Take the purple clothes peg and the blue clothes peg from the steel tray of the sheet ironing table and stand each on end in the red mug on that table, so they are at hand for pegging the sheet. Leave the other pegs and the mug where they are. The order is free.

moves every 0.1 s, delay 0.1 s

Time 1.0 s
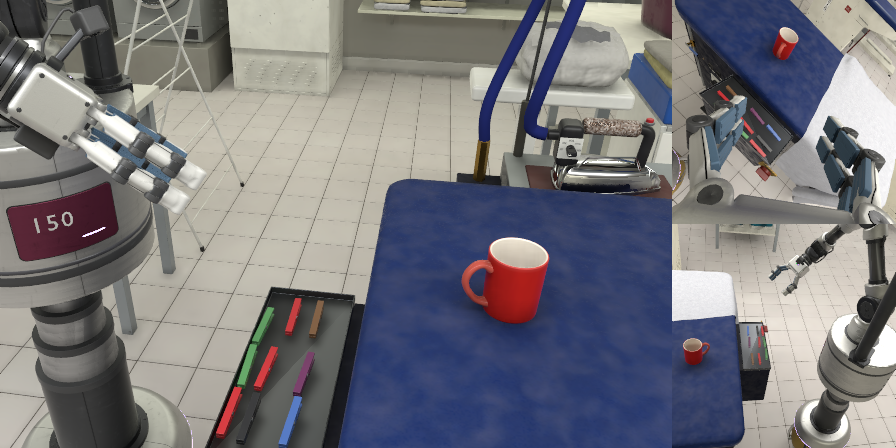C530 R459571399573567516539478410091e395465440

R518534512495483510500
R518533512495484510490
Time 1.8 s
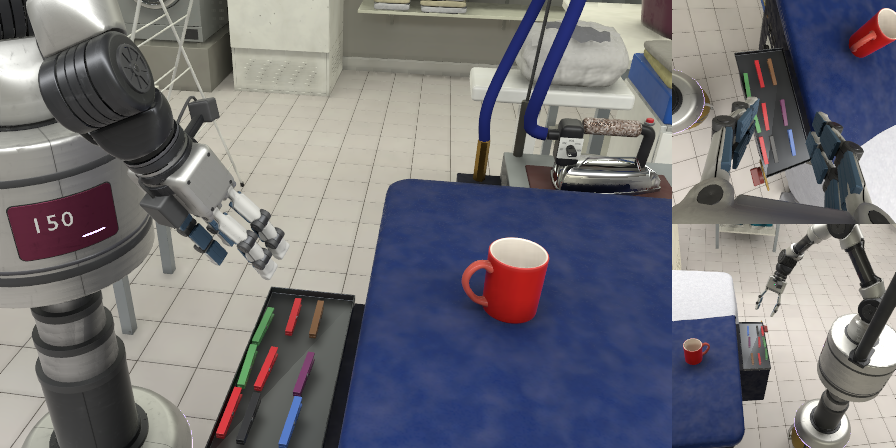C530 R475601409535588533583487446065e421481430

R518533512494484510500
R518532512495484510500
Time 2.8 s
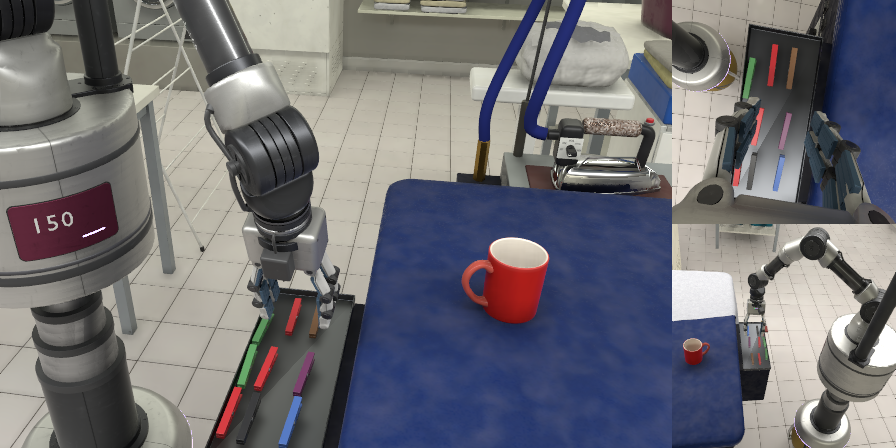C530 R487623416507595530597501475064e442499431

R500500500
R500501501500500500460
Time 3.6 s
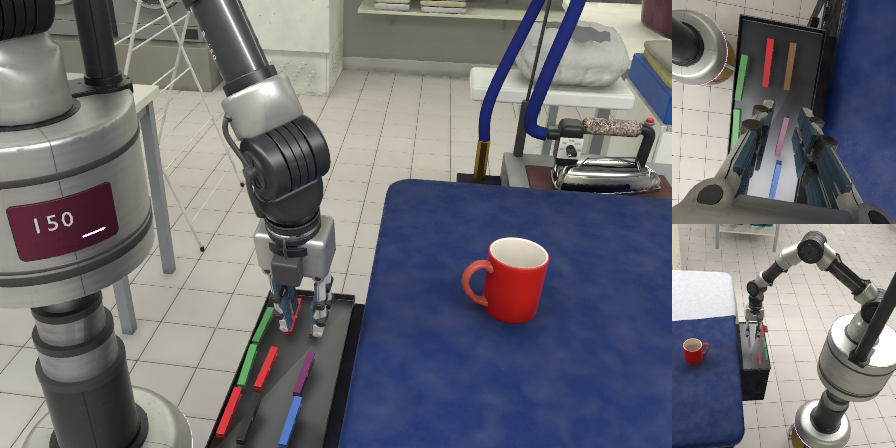C530 R490631420505598520597500475023e448502435

R506521506489501502500
R504521504491500502500
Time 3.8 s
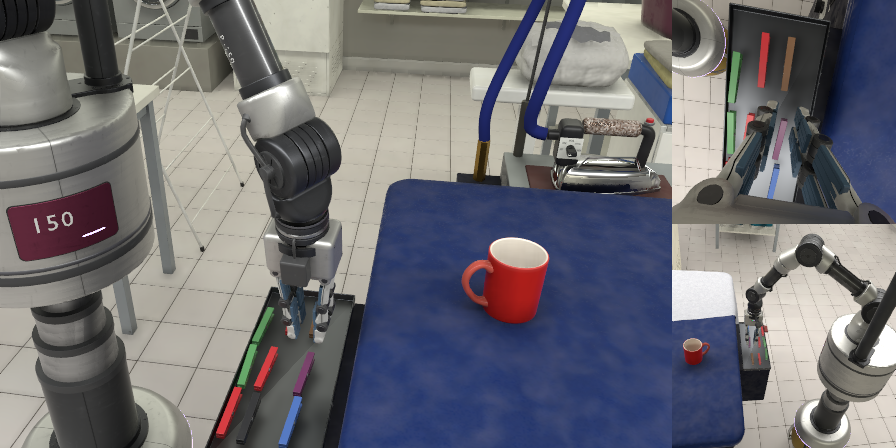C530 R491636421503599512597500474023e451504438

R502521503493500501500
R502519502496500501500
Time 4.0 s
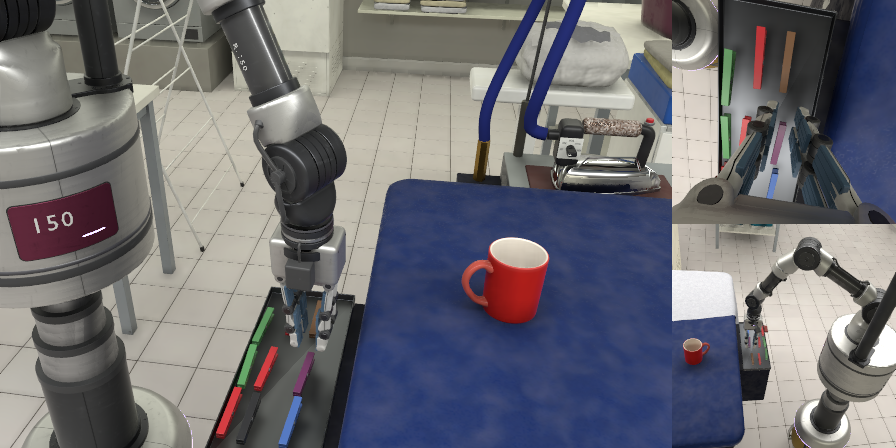C530 R492639421502600508597500474023e452505439

R501515501
R500511499499500500500
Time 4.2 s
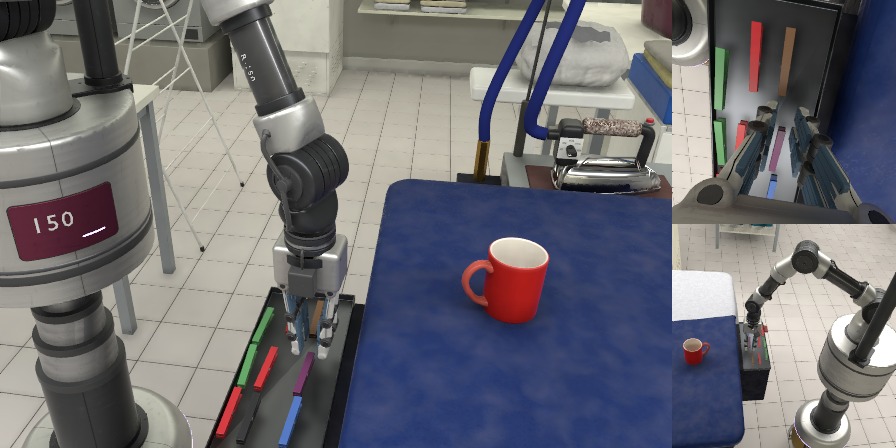C530 R492643422501600506597500474023e454509440

R500506499
R500504501
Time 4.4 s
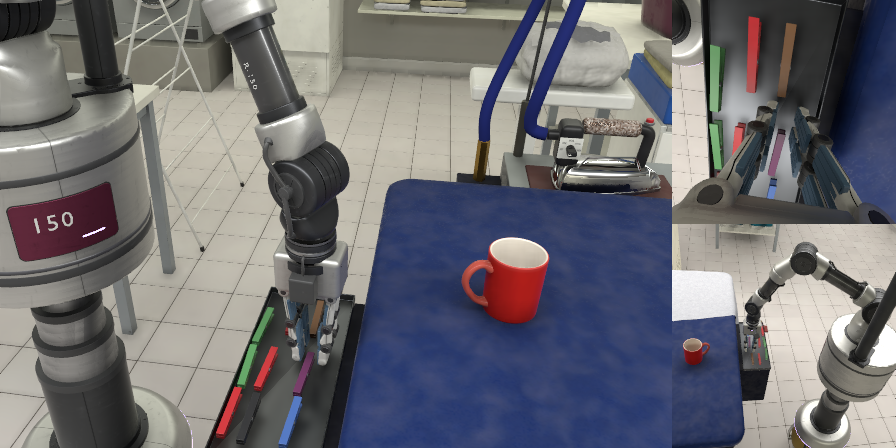C530 R492645422501600505597500474023e455510440

R501503502
R501502504
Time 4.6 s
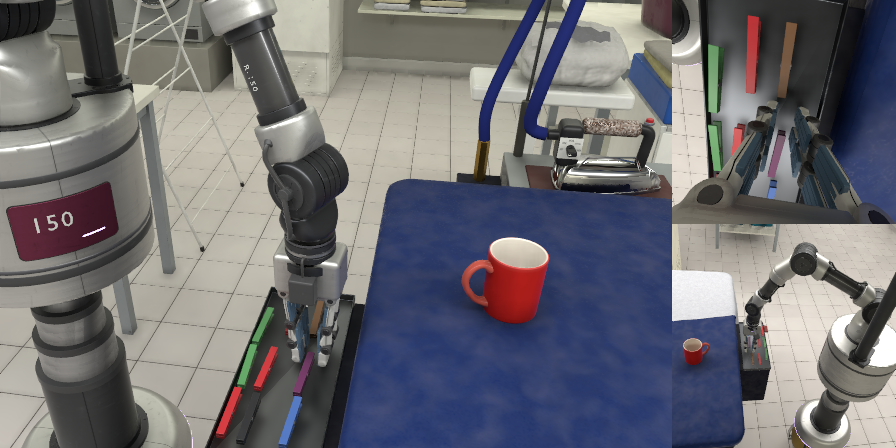C530 R492645422501600505597500474023e455511440

hold
R500502503501500500478
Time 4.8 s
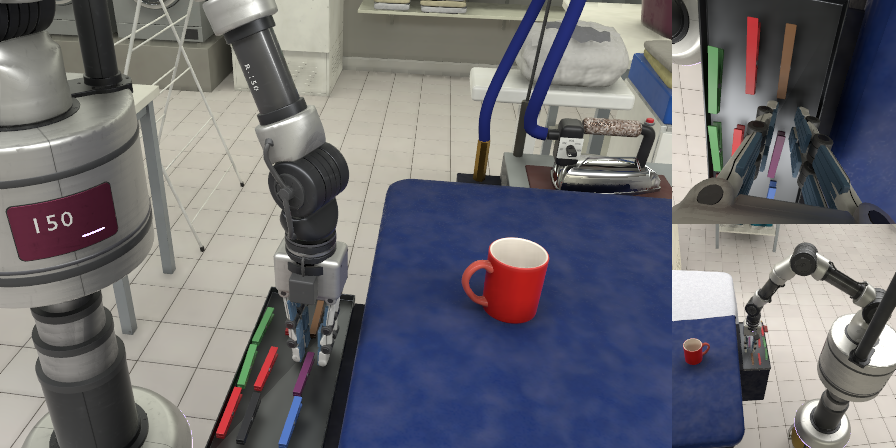C530 R492645422501600504597500474023e455510440

hold
R500502501
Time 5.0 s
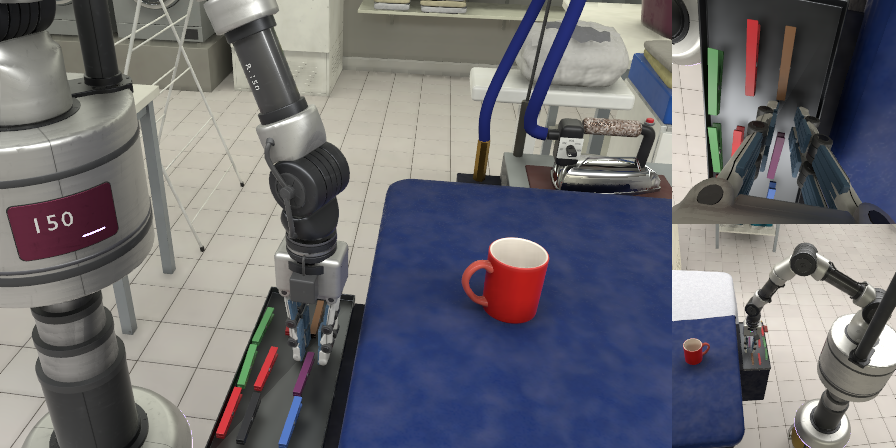C530 R492645423501600505597500474017e455510440

hold
hold
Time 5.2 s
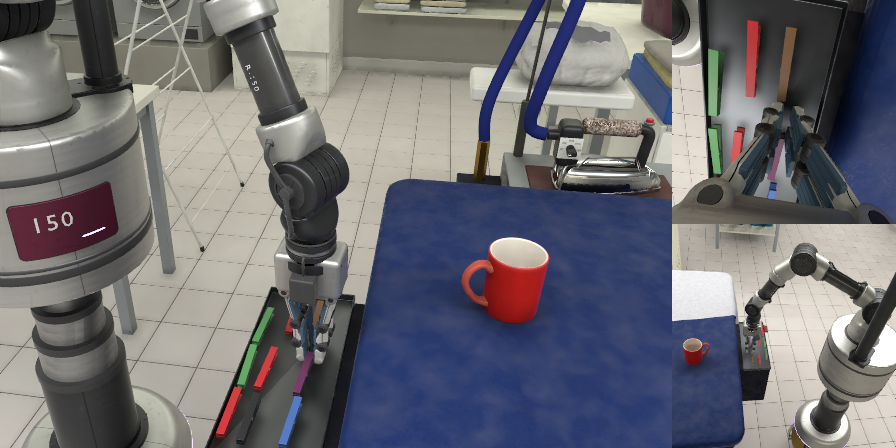C530 R492645423501600505597500474011e455511440

hold
hold
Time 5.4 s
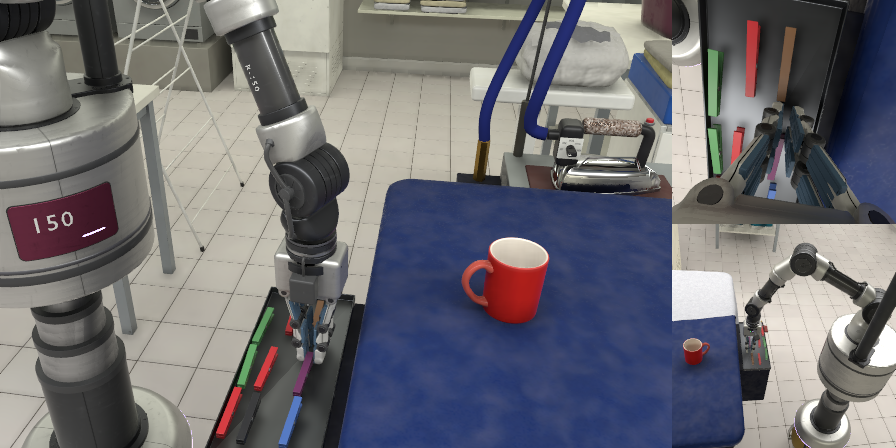C530 R492645423501600505597500474010e455511440

hold
R500494500
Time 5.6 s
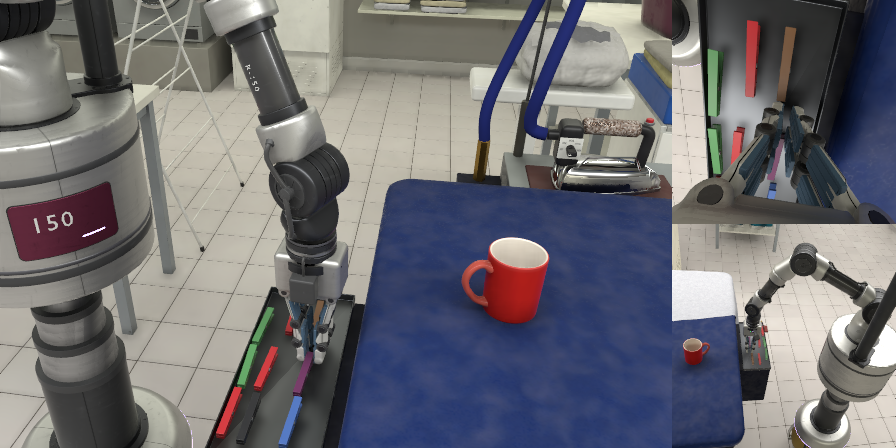C530 R492645423501600505597500474010e455511440

R501486500
R506472500502502498500
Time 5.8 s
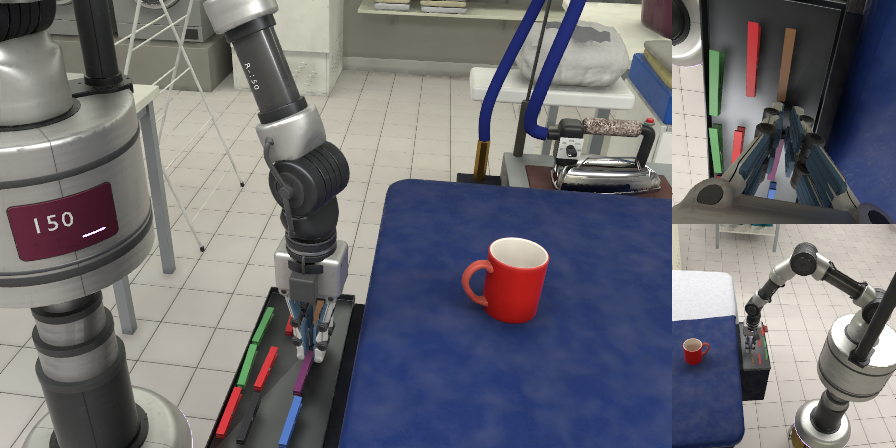C530 R493644423502600505597500474010e455510440

R511464501504505497500
R517462500507509495500
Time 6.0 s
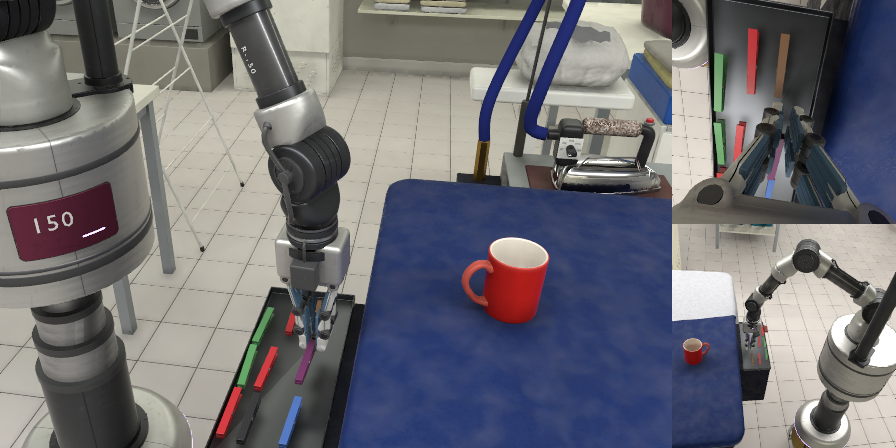C530 R494638423503600507596499472010e454506441

R520467500510511493500
R524471500512512492500
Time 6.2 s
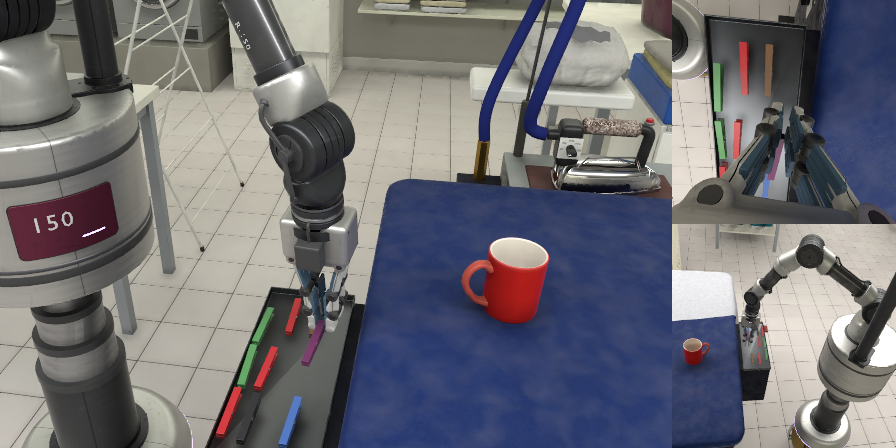C530 R499629423509599513593496464010e450500441

R526472501512513491500
R528473501511513491500
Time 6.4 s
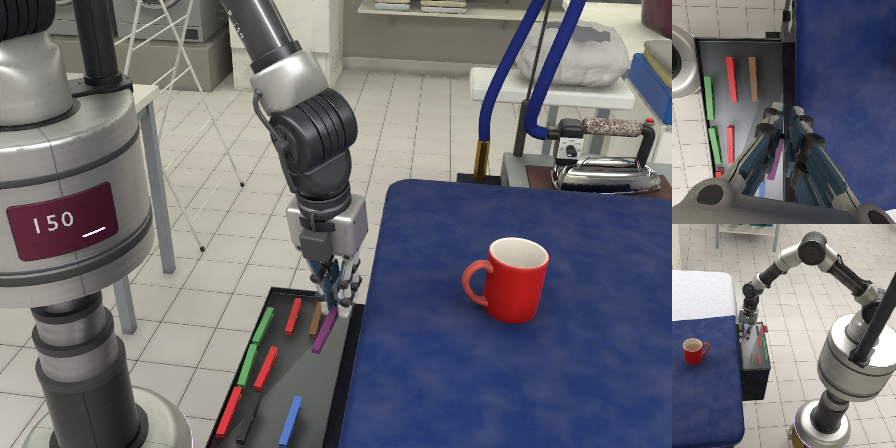C530 R504623423517597520589494455010e448499440

R529474500511513491500
R530475500511513491500
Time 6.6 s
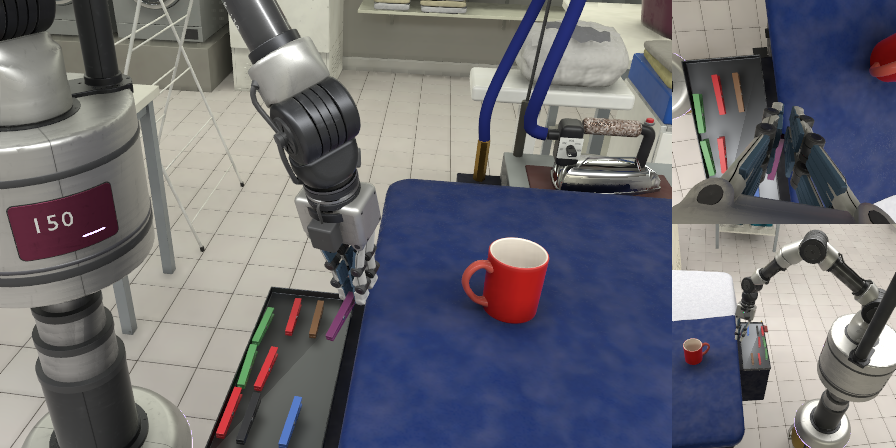C530 R510617423524594525584492447010e447498439

R530476500512513491500
R530477501512513492500
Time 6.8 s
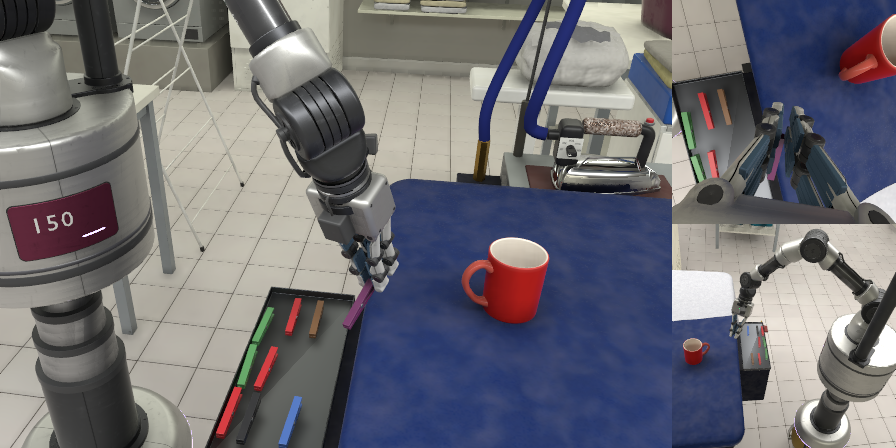C530 R516612423533590530578492438010e446498438

R530477500512513492500
R531477500511513491500
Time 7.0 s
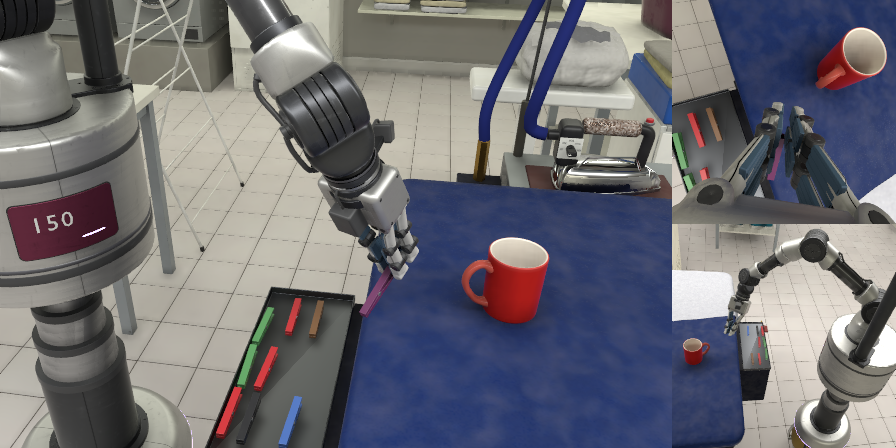C530 R520609423538586533574493433010e446498437

R530476500511513491500
R531476501511513491500
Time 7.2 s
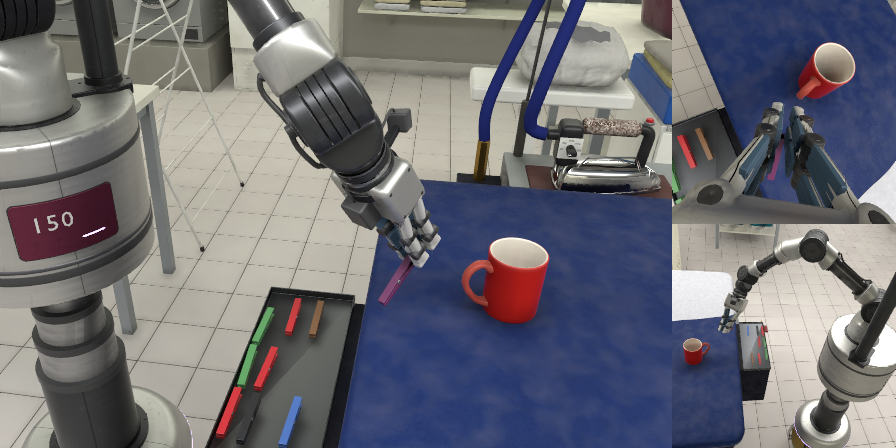C530 R528603423549580536565494424010e446498437

R530476501511513491500
R529478500510511492500
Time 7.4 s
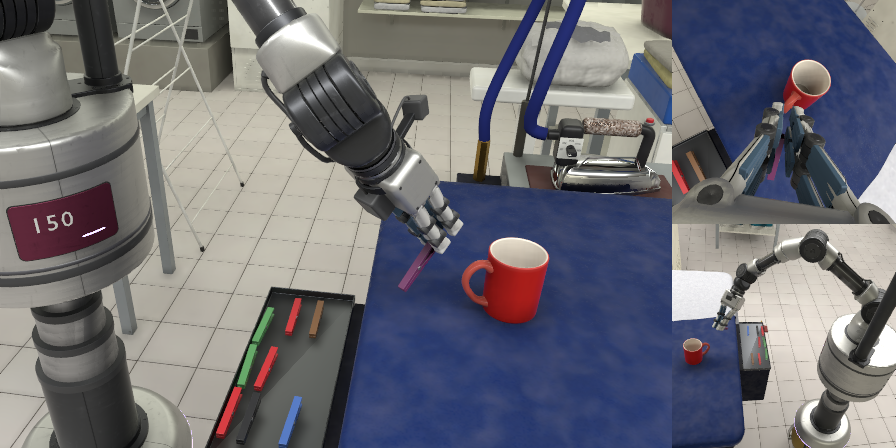C530 R533599423555575537559496420010e446499437

R526479500508509494500
R521484500505506496500
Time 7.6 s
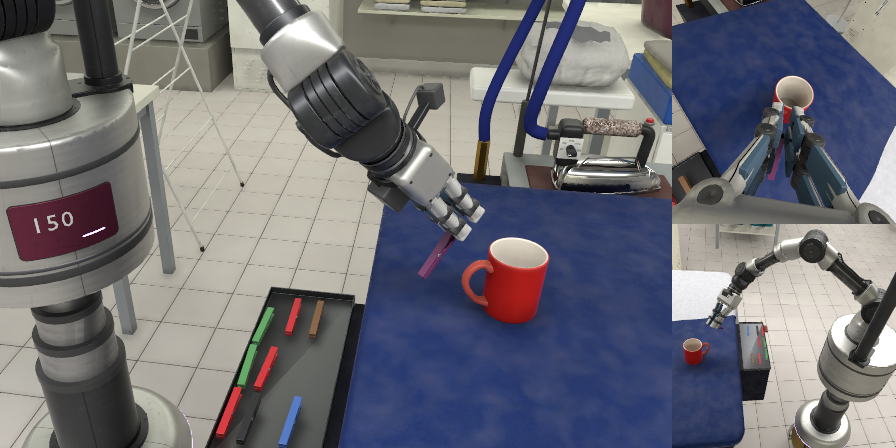C530 R540593423562569537552499414010e447499437

R515489501
R508494500
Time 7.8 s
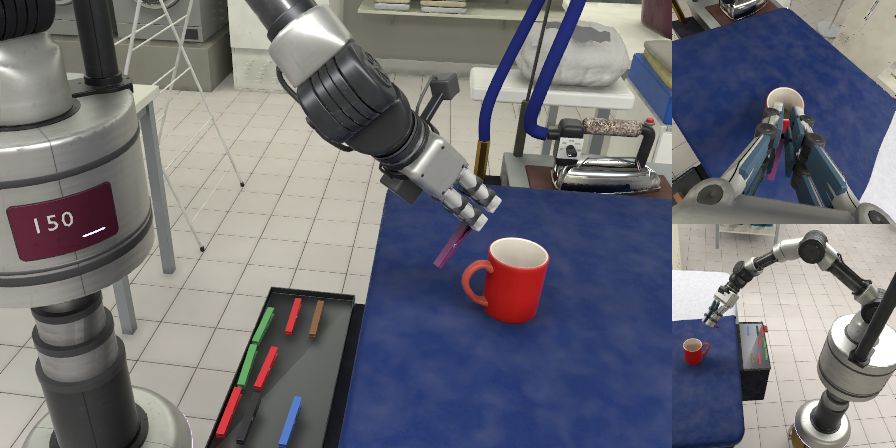C530 R543591423564567537550500413010e447500437

hold
hold
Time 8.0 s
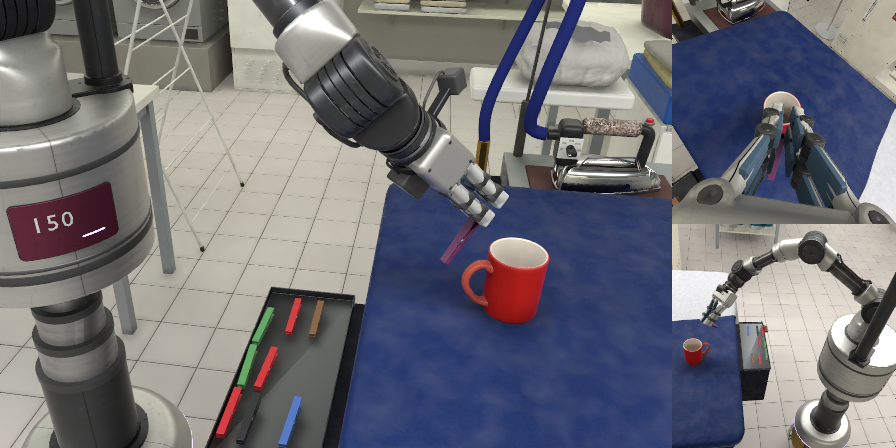C530 R544590423564567537550500413010e447500438

hold
R508499505502501497500
R516498510504500494500
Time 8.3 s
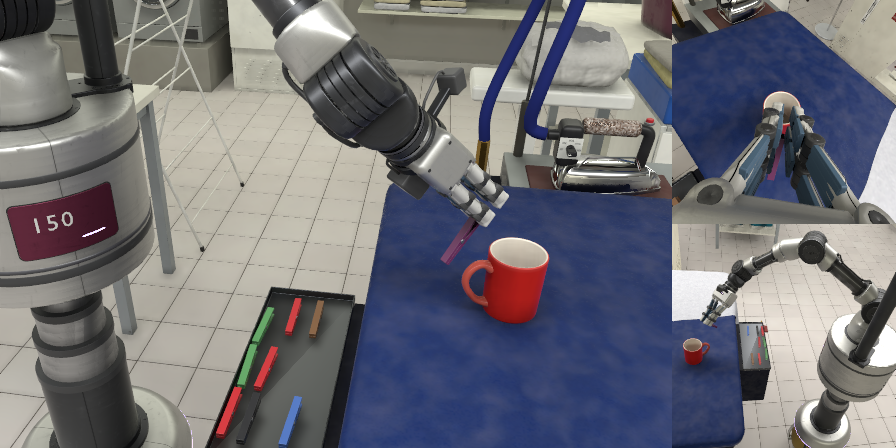C530 R544590423565567537550500413010e448500438

R521498513506500489500
R521498512508500486500
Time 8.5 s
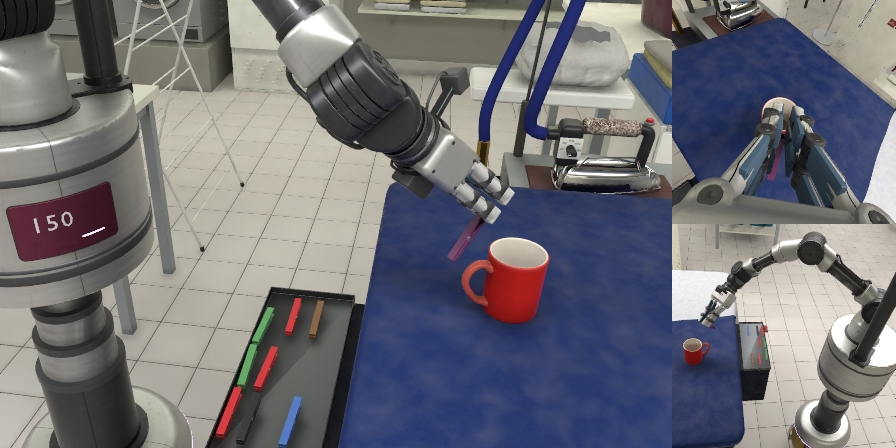C530 R548590426568562539550500413010e449503438

R520498511509500484500
R520497511509500484500
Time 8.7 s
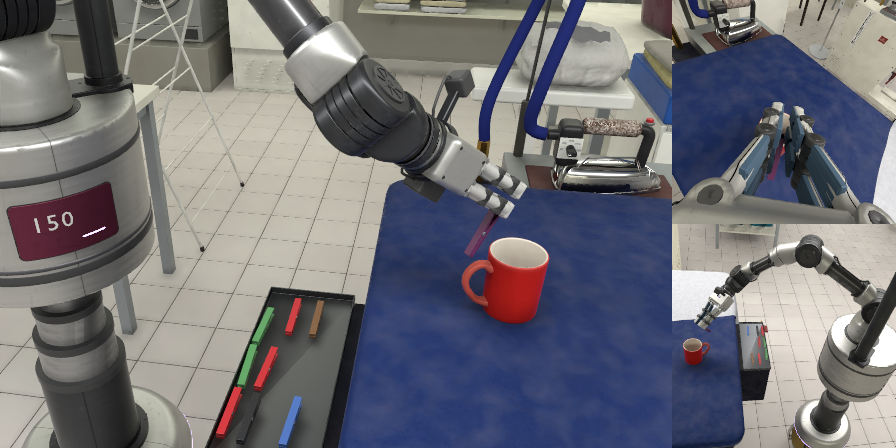C530 R552589428574552542550500413010e451507437

R523500513509500485500
R525507514507500487500
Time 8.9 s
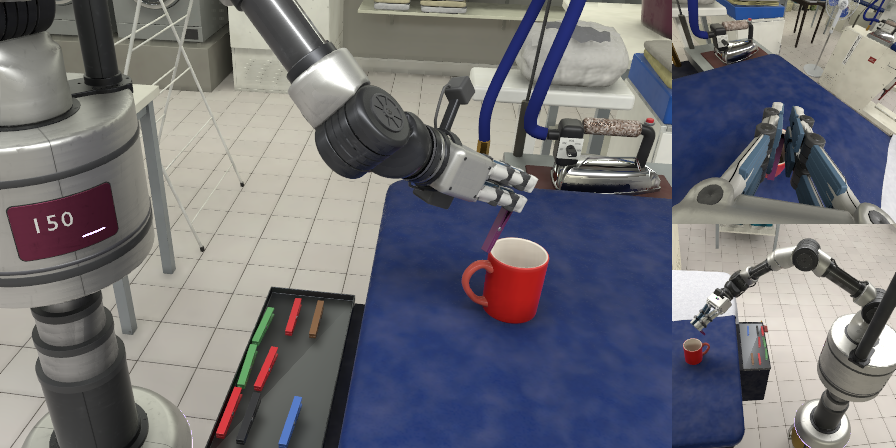C530 R557589430579541545550500413010e453512436

R520521511504500492500
R512533506
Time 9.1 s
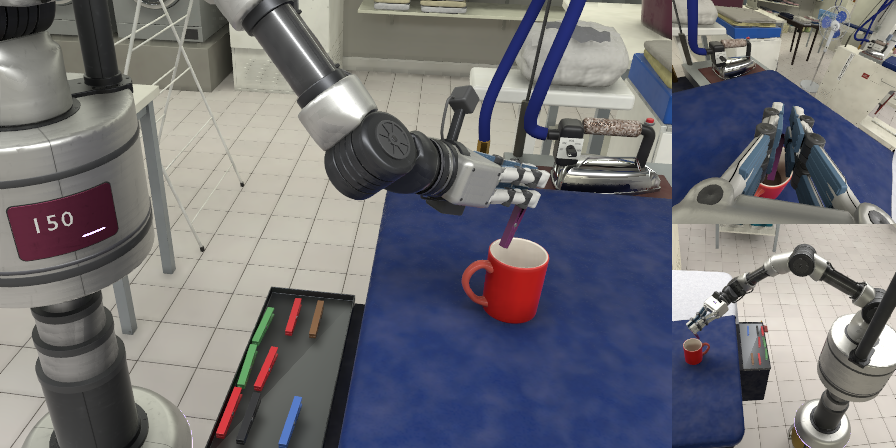C530 R562591433582532547550500413010e456519436

R505538503
R502536502
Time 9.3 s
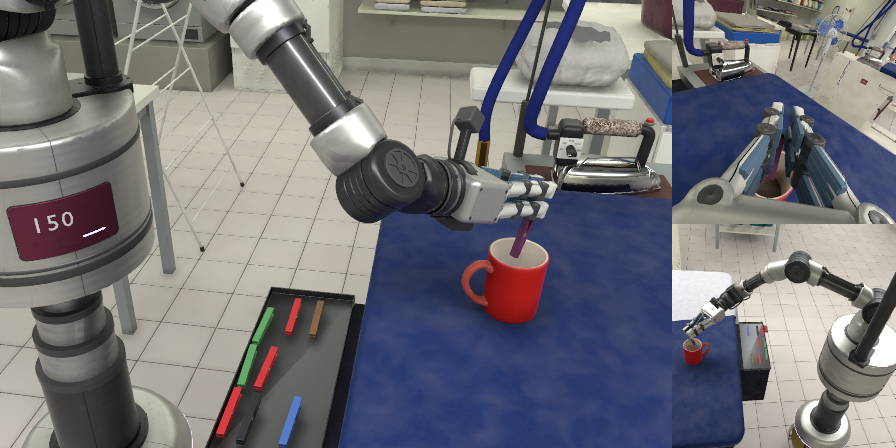C530 R564598434582531548550500413010e458527436

R501529502
R501522501
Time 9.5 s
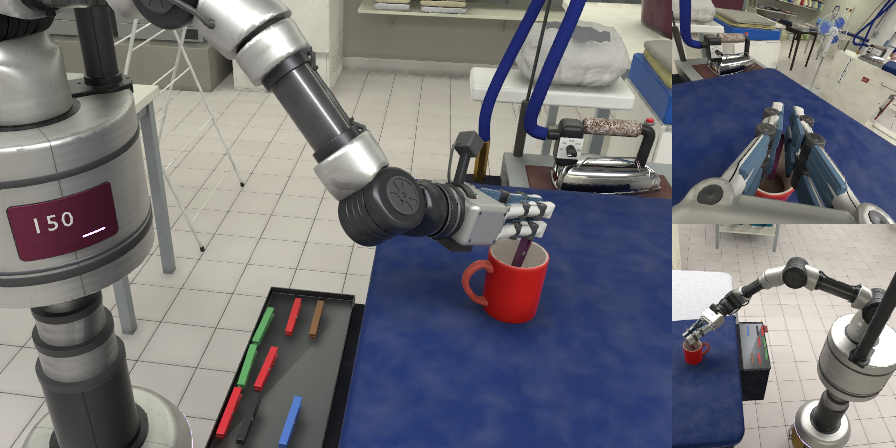C530 R564604434582531548550500413010e459530436

R501515500
R501512500
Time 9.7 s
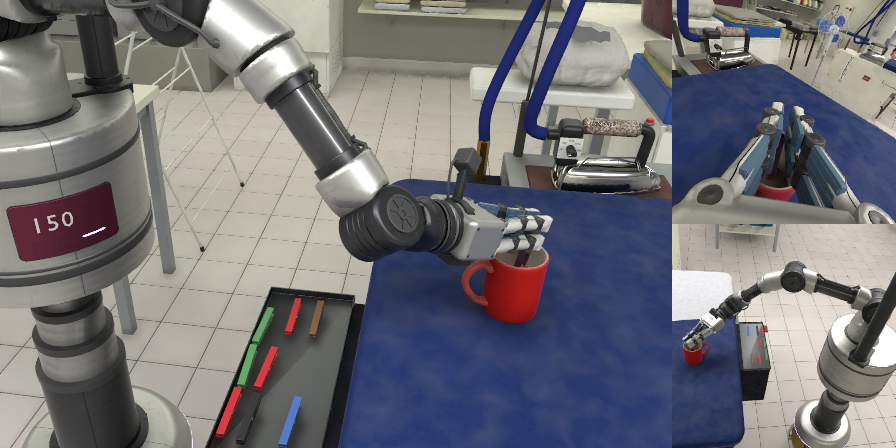C530 R565609435582531547550500413010e459535436

R501508501
R501505501500500500510
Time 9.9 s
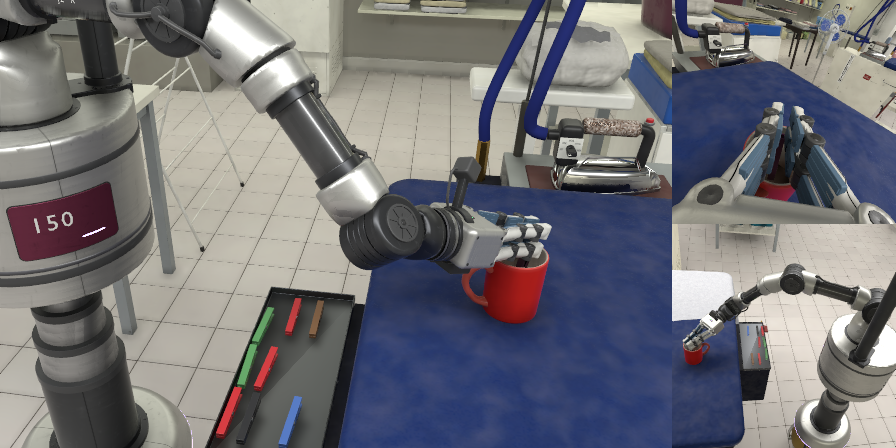C530 R565611435582531547550500413010e460537436

R500503500500500500505
hold
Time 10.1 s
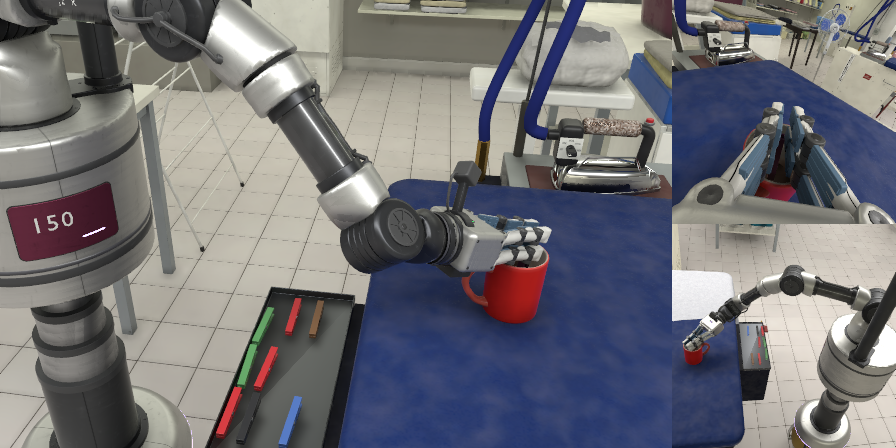C530 R565612435582531547550500413015e460538436

hold
hold
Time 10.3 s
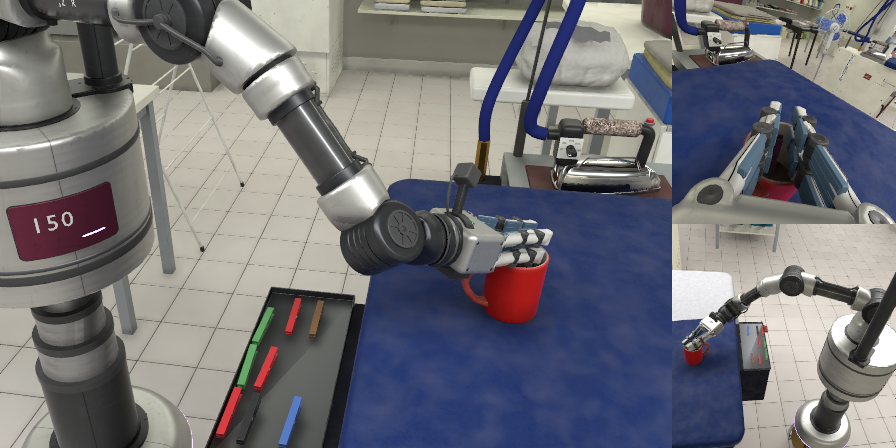C530 R565612435582531547550500413015e460538436

hold
R499495499
R498489499
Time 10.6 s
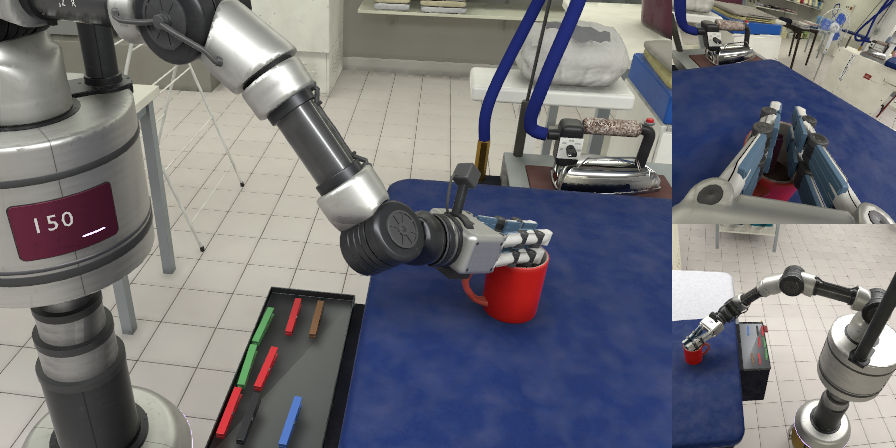C530 R565612435582531547550500413015e460538436

R497480498
R495473498500500500503
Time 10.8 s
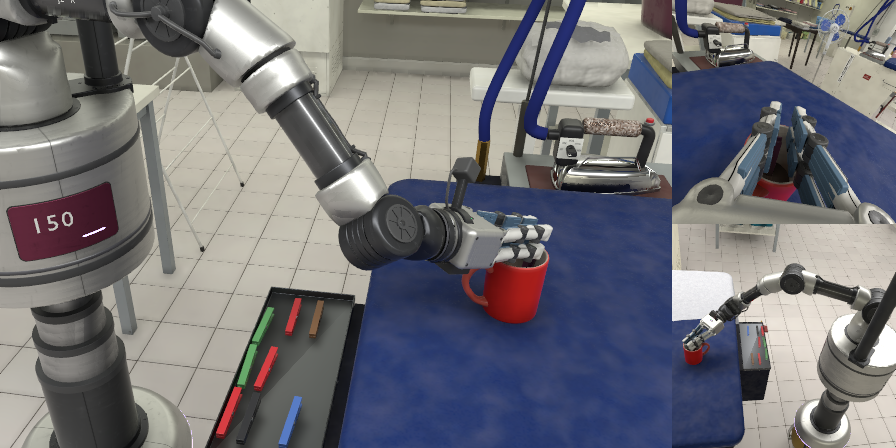C530 R564610435583531547550500413015e459535436

R491464495498498501503
R485461493496496503512
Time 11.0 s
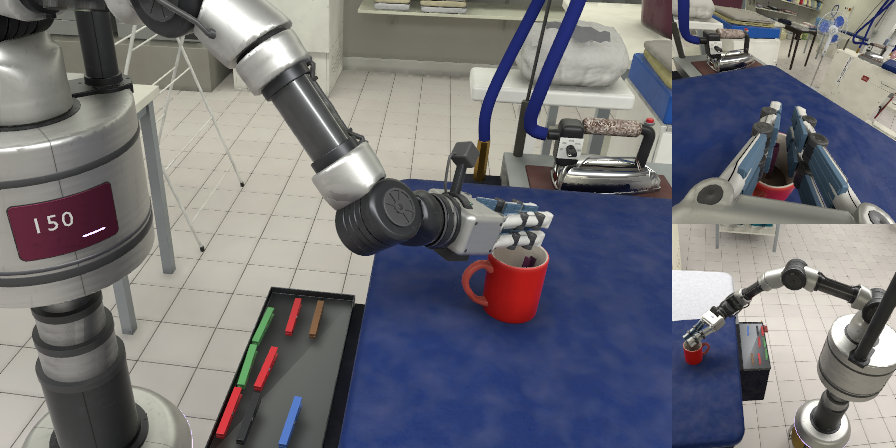C530 R562602434582532547550499414018e458526436

R475474487492492506500
R464494482490489508514
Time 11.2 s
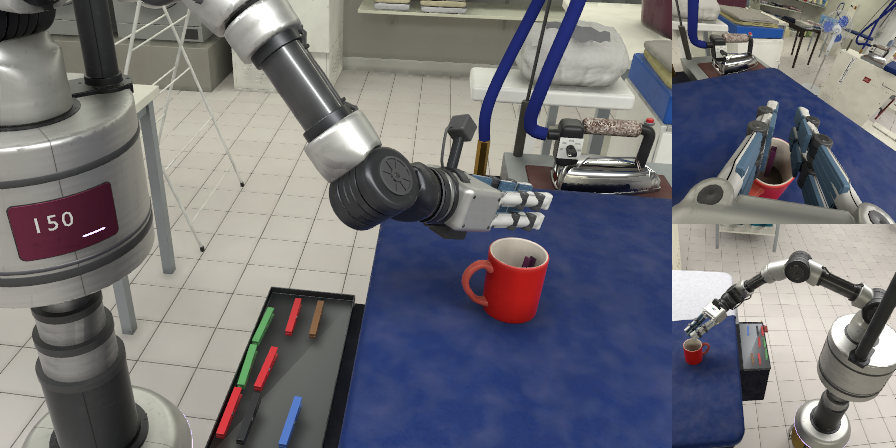C530 R558595432579537549554497416027e455518435

R459507478488488509500
R458512478488488510516
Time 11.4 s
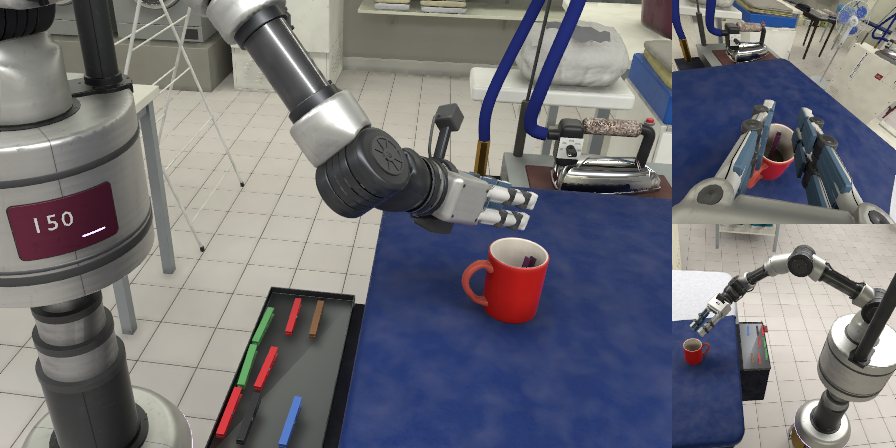C530 R552595428574543552559495420034e453517433

R459513479488487510500
R459515479488487509512
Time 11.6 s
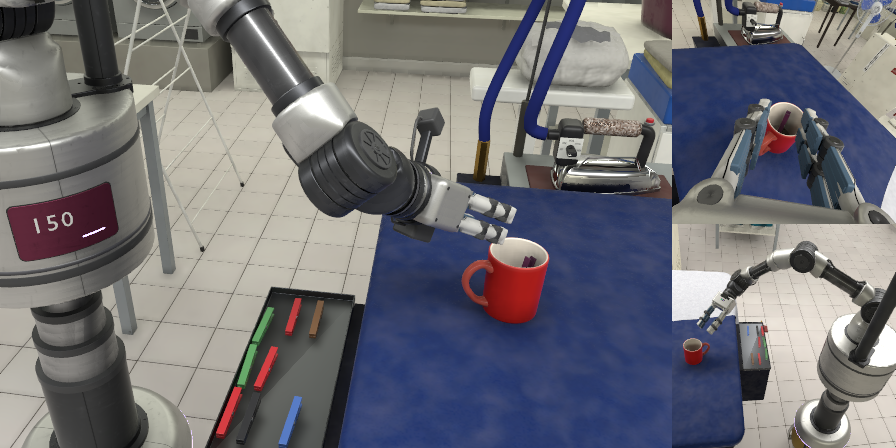C530 R541598424564555554568492427046e449513429

R459516478487488509500
R459516479487488510500
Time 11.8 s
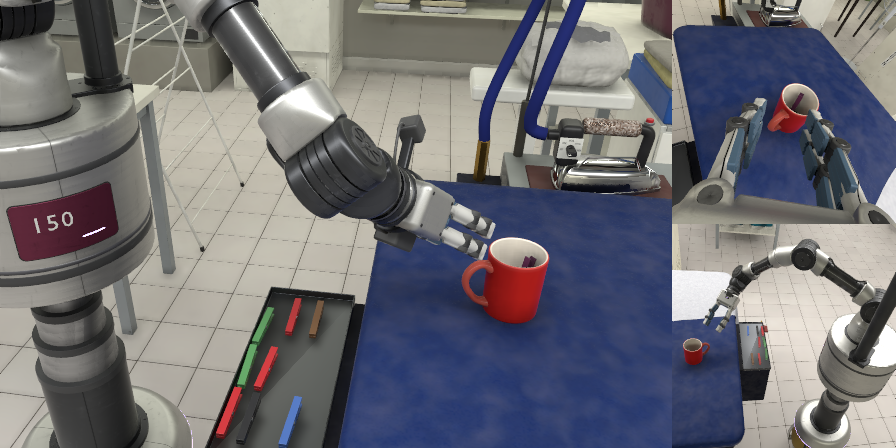C530 R533601419556563554574490434052e447512427

R459515479487487510500
R459515479487487509500
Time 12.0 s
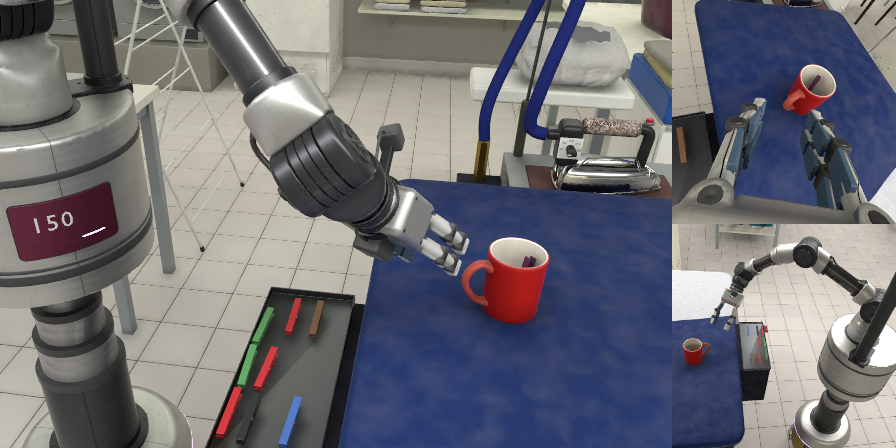C530 R524604415547571552581490442052e445511426

R460516478487488509500
R459517479487488510500
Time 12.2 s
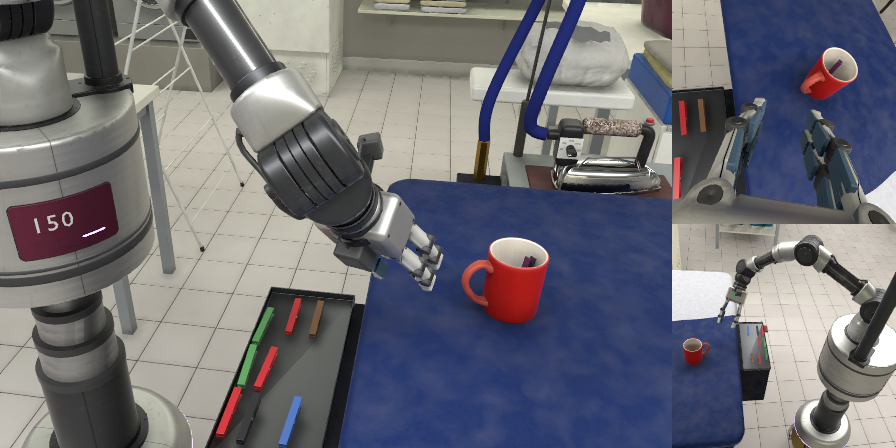C530 R516607411538578549586490450052e443509425

R460518479488488510500
R460519479488488510500
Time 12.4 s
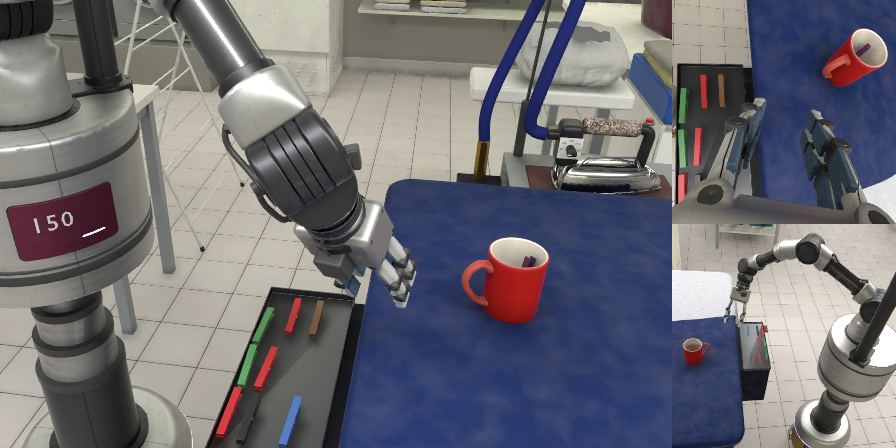C530 R508611407529584545590492458052e442508424

R461521479487487510500
R462523480487488509500
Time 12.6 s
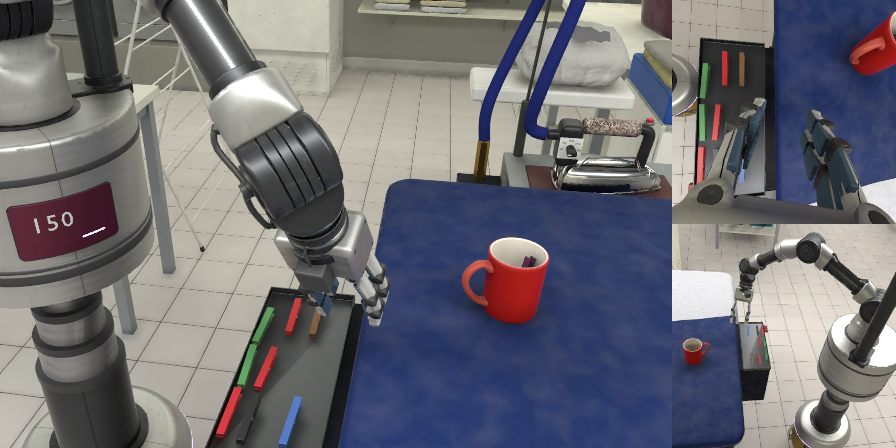C530 R500615403520590540594495466052e441508424

R466524482489490508500
R471524484492492506500
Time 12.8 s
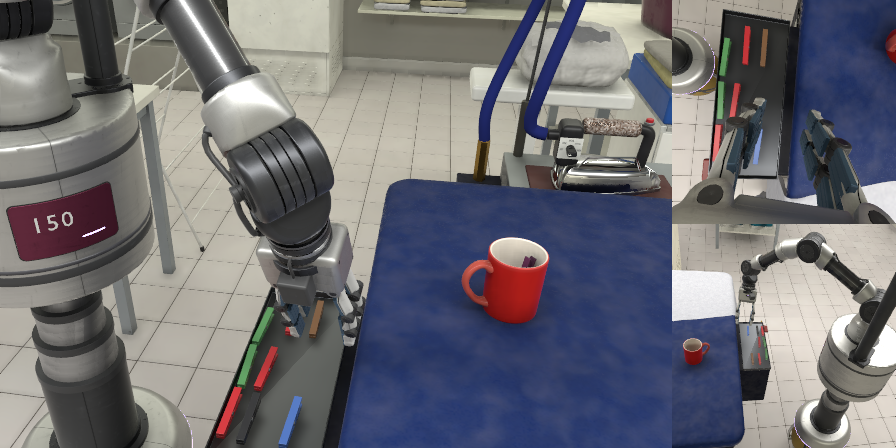C530 R493619399512593534596497473052e440508423

R479521488495495504500
R487516493
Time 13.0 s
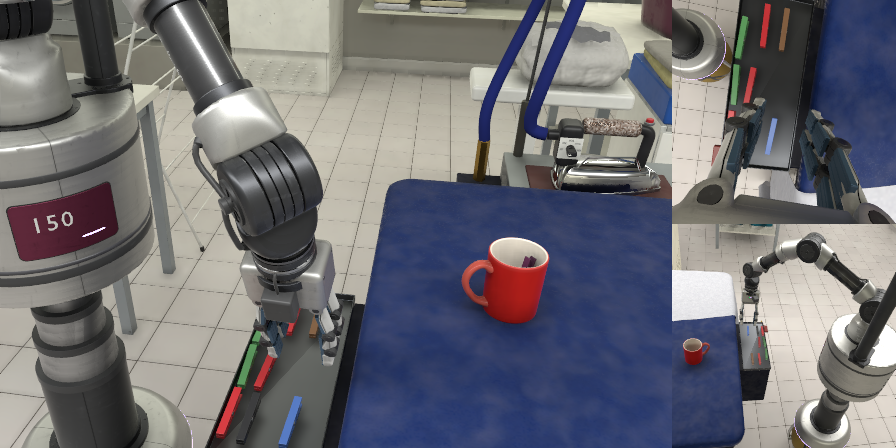C530 R489623397508595532597499477052e440509422

R494508497
hold
